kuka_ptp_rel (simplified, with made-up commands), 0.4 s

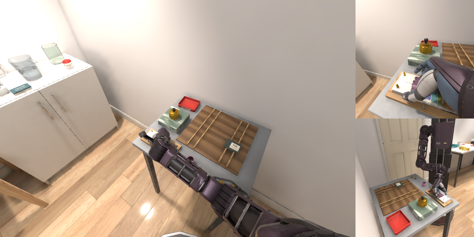R joints 25 7 -45 90 -19 -67 110, 570 19 818, 49 48 -73, 70 -71 1, 38, tips 13 5 104, 12 74 105, 5 37 62, -8 34 55, -18 33 50. Torso joints 666. Base. Head -10 47. Camera 130 -15 1388, 68 -12 -73, -17 -99 0

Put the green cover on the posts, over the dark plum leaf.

PTP_REL {A1 -2.92, A2 8.59, A3 3.24, A4 11.54, A5 5.83, A6 -2.55, A7 -2.79}
GRIP(37.9)
